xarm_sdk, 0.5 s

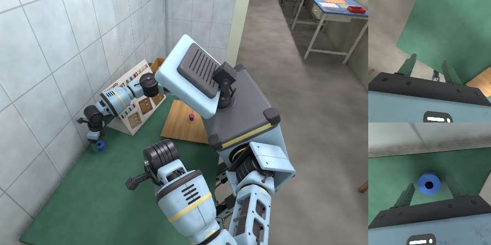R 698 -206 34, 13 -2 -99, -23 -97 -1, 80. L 382 286 283, 0 1 -100, 1 -100 -1, 65. Base. Camera 391 613 912, -14 -72 -68, -99 16 3
right.set_servo_cartesian([697.9, -205.7, 33.8, -179.4, -7.4, -13.3])
right.set_gripper_position(619)
left.set_servo_cartesian([381.9, 285.7, 283.2, -179.6, -0.2, 0.6])
left.set_gripper_position(499)
base.move(0.0, 0.0, 0.0)

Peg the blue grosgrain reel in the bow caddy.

right.set_servo_cartesian([697.9, -205.6, 14.8, -179.4, -7.4, -13.3])
left.set_servo_cartesian([381.9, 285.6, 283.3, -179.6, -0.3, 0.6])
base.move(0.0, -0.1, 0.0)
